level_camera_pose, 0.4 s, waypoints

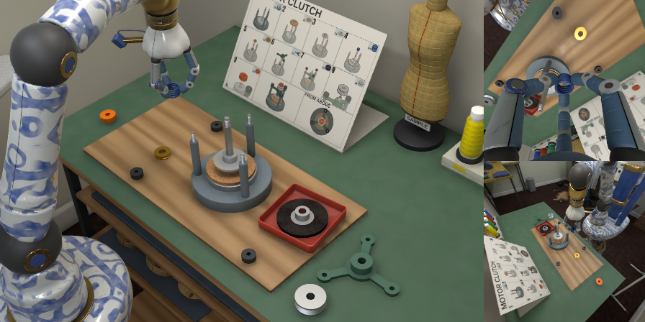R -188 839 1201, -1 100 0, 48 0 88, 24, tips 0 -19 146, 16 10 146, -19 10 146. Base. Camera 1872, -4 66 75, 100 5 0
R453710550499600500548500588024t500500500i500500500m500500500 B500500500

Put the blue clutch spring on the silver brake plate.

R473710540500600500548500588009t500506498i493495496m510495495
